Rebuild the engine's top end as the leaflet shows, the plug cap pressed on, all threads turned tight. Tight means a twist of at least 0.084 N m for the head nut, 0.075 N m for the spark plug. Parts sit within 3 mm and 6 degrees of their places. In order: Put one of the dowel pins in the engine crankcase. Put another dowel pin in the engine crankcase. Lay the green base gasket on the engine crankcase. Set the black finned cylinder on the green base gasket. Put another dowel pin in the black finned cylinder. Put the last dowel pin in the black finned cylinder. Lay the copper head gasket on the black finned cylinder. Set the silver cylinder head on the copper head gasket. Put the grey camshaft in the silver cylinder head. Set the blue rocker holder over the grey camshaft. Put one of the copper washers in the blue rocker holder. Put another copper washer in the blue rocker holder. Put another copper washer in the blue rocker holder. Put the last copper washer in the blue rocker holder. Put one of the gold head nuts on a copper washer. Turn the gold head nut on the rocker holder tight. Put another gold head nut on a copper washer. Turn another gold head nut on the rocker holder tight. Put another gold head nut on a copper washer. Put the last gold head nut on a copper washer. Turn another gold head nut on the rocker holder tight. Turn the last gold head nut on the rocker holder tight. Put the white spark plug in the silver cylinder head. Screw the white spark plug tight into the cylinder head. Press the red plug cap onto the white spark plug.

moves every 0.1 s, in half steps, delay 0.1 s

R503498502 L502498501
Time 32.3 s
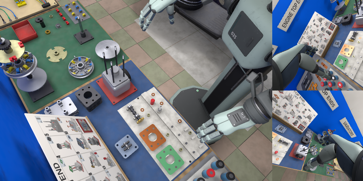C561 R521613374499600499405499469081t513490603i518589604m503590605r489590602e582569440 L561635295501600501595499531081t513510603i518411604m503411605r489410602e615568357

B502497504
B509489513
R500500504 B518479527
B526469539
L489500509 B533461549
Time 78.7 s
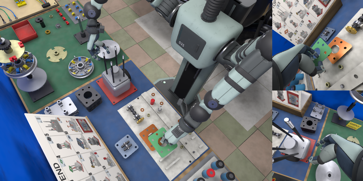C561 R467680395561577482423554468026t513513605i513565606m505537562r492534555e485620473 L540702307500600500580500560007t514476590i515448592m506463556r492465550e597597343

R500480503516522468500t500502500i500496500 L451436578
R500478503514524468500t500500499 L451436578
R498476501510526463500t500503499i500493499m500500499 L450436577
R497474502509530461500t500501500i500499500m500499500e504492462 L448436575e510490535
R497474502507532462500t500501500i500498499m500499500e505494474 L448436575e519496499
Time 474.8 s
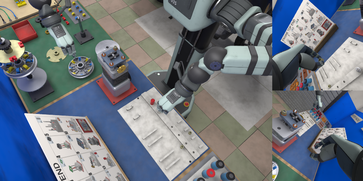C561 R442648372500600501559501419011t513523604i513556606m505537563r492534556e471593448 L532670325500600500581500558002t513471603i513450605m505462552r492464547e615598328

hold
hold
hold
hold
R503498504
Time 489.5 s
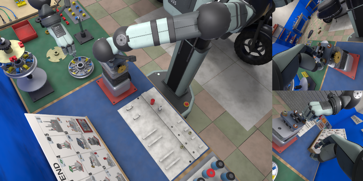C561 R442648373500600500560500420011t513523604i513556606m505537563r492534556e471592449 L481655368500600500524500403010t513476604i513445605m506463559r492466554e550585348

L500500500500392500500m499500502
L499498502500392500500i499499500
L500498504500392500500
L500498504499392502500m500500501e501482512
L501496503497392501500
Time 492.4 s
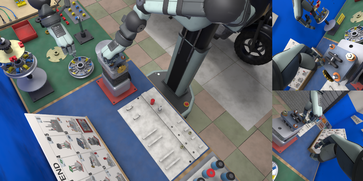C561 R442648373500600500560500420011t513523604i513556606m505537563r492534556e471593449 L481657369501600500591499542002t513472604i513451605m505463557r492466551e556576351

L503500499500588500500
L503500499502602501500
L503500499500604500500m500500498r500499498
L502500501500604500500e493532483
L501500503500606500500
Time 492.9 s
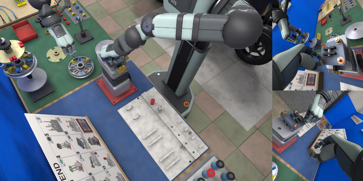C561 R443648372500600500560500420011t513523604i513556606m505537563r492534556e471593449 L481657369501600500594499467002t514471604i513451605m505463555r492466548e565583339

L502500501500606500500
L502500501500606500500t499490497m500499499r500499500
L502500501500606500500
L503500504500606500500
L504500505498604499500t497492497i502510497
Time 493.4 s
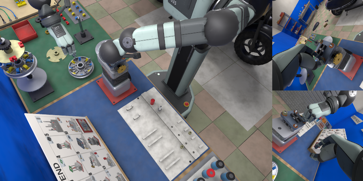C561 R442648373500600500560500420011t513523604i513556606m505537563r492534556e471593448 L480657368500600501525500403002t515470604i513450605m505462553r492464547e552586345

L504500505498604499500t497491497i502511497
L504500502498606499500i502512496
L504500502498606499500i502513496
L503500504500604500500i502512496
L504498502500598500500
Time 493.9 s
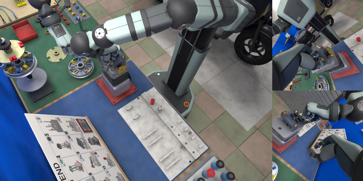C561 R442648373500600500560500420011t513523604i513556606m505537563r492534556e471593449 L481657369501600500433501425002t513470604i513450606m505462553r492464547e533593365

L504498502500562500500
L504500502
L504500500499502502500
hold
hold
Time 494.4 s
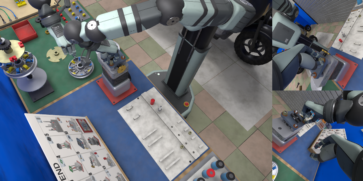C561 R442648373500600500560500420011t513523604i513556606m505537563r492534556e471593449 L481657369501600500407501464002t513470604i514450606m505462553r492464547e528597373

L504498502t500494498i501510497
L504496502t500498499i500503499
L504490502t500501500i500499500
L504486502500492500500
L504490502500454500500t500501500
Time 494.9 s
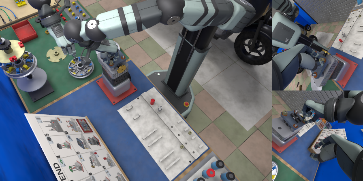C561 R442648373500600500560500420011t513523604i513556606m505537563r492534556e471593449 L480656369501600500407501463004t512471604i514448606m505462553r492464547e528597373

L504496500500414500500i500500499
L506500497500396500500t500503500i500497500
L506500497500392500500t500504500i500495500
L505498498500392500500
L504498500500392500500t500503500i499499500m500501504r500501504
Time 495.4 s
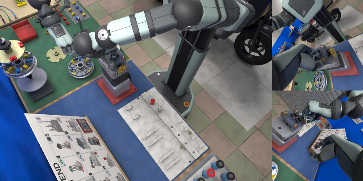C561 R442648373500600500560500420011t513523604i513556606m505537563r492534556e471593449 L480656368501600500464500407009t512474604i514444606m505462553r492464547e537590361

L504498502499392502500m500500505r500502505
L501498503499392502500m500500505r500501504e581494431
L501498503499392502500i499498500m500501503r500501503
L500500500500392500500i499497500m500501502
L499500502500392500500m500501502
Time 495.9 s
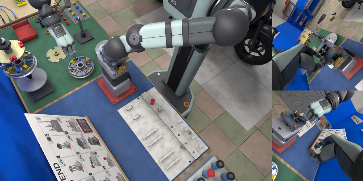C561 R442648372500600500560500420011t513523604i513556606m505537563r492534556e471593449 L481656368501600500560499420010t512476604i513445605m505463559r492466553e559584342

L501500503499392502500i500499500m500500502r500500502
L501496503499392502500i500501500m500500502
L500496504499392502500i500501500m500500502e476472533
L498498504499392502500r500500501
L498500504499400502500
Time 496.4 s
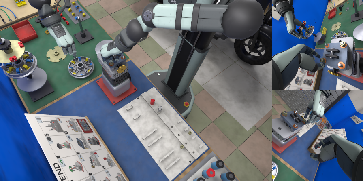C561 R443648373500600500560500420011t513523604i513556606m505537563r492534556e471593449 L481656369501600500600499507010t512477604i513444605m505463561r492466555e564579343

L499506502499436502500
L499510502
L504510500
hold
hold
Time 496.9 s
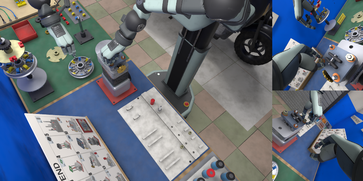C561 R442648373500600500560500420011t513523604i513556606m505537563r492534556e471593448 L481658369500600500590500544010t512477604i513444605m505463562r492466555e555575353

L502498501
Li500502500
Lt500496500i500505500
L503500499i500505500
Li501506500
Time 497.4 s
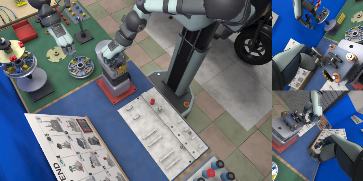C561 R442648373500600500560500420011t513523604i513556606m505537563r492534556e471593448 L481657369500600500590500544007t512475604i513447606m505463562r492466555e555575353

Lt500497500
Lt501498500i501503499
Lt501494498i501507497m500500499r500500498
Lt501490497i501511496m500500497
Li501510496r500500497
Lt501490497i502510497m500500497
Lm500500497r500500498
Lr500500498
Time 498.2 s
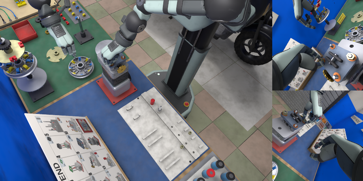C561 R442648373500600500560500420011t513523604i513556606m505537563r492534556e471593449 L481658368500600500590500544002t512472604i513452605m505463559r492466552e555575352

Lm500500497r500500498
L502498501500510500500
L502498501500528500500i501510496m500500498r500500498
L504498502501560498500m500500498
L504500502501588498500
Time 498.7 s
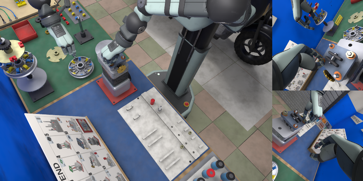C561 R442648373500600500560500420011t513523604i513556606m505537563r492534556e471593449 L481658368501600500594500535002t512472604i514452605m506463555r492466550e557575350

L503500499502602501500m500499498r500499498e539544442
L504498500502604501500
L504500500500604500500
L502500501499606502500
L502500501499606502500r500499500
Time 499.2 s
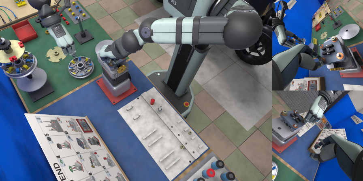C561 R442648372500600500560500420011t513523604i513556606m505537563r492534556e471593449 L481658368501600501586500449002t514471604i513450605m506462553r492465547e565583339

L502500501498606499500
L502500501498606499500
L504500502500604500500
L507500504501604498500t497492497
L510502503499606497500
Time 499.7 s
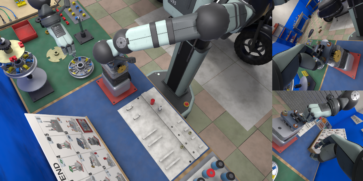C561 R442648373500600500560500420011t513523604i513556606m505537563r492534556e471593449 L480657368499600500506500400001t514470604i513450605m506462553r492464547e548586349

L512500502498606499500t500495498
L512500499497606501500t501496499i502511496
L510500498498606499500i502512496e449544573
L508500497498598499500t503495499
L506500497498560499500
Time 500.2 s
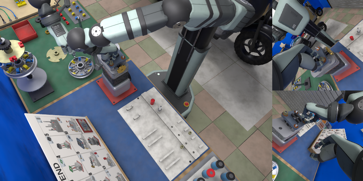C561 R442648373500600500560499420011t513523604i513556606m505537563r492534556e471592449 L480657369500600501420500440000t510469603i513451605m506462553r492464547e531595369

L505500494498522499500
hold
hold
L505498494t503496499i502508497
L505496494t501499500i500503499
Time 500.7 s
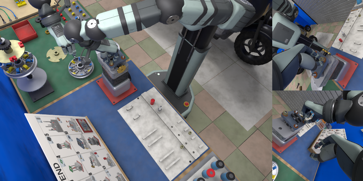C561 R442648373500600500560500420011t513523604i513556606m505537563r492534556e471593448 L480657369501600501406501465000t511469603i513451605m506462553r492464547e528597373

L505492494t500501500i500499500
L505486494499490502500
L506490497499452502500t500501500
L504496500500412500500i500501499
L504498500500394500500t501503500i500499499
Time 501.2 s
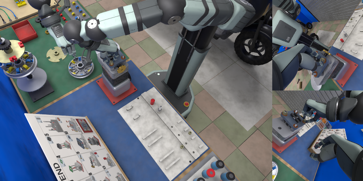C561 R442648373500600500560500420011t513523604i513556606m505537563r492534556e471593448 L480656368500600500412500452003t510470603i513447606m506462553r492464547e530595371

L504500500500390500500i500497499
L504498500500390500500t500502500
L504498500500392500500i500499500
L504498500500392500500t501502501i500499501m500501504r500501503
L504498502499392502500m500501505r500501504e580498429
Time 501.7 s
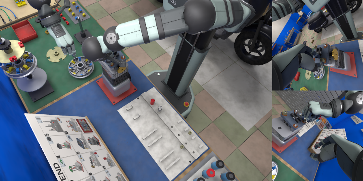C561 R442648373500600500560500420011t513523604i513556606m505537563r492534556e471593449 L481656368501600500494500400007t511473603i513446605m506462553r492464547e546586352

L502498501499392502500
L502500501500394500500t500501500i499498500
L499498502500392500500t500501500m500500502r500501502
L498498504499392502500m500501503r500501503
L500498504499392502500t501501500r500501503
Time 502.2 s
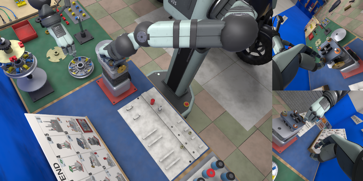C561 R442648372500600500560500420011t513523604i513556606m505537563r492534556e471593449 L481656368501600500581499441009t512475604i513445605m506463558r492466551e565584339

L501498503500392500500t501501500m500500502e474472532
L499498502500392500500m500500502r500500502
L498498504499400502500t500501500
L498506504499436502500
L501512503m499499501
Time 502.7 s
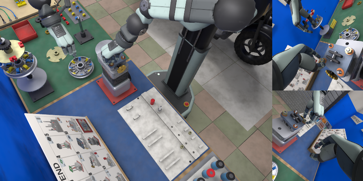C561 R442648373500600500560500420011t513523604i513556606m505537563r492534556e471593448 L481656368501600500594499534010t512476604i512444605m506464561r492466555e558576349

L505510498500494500500
L505504498
hold
hold
Lt500499500i500501500
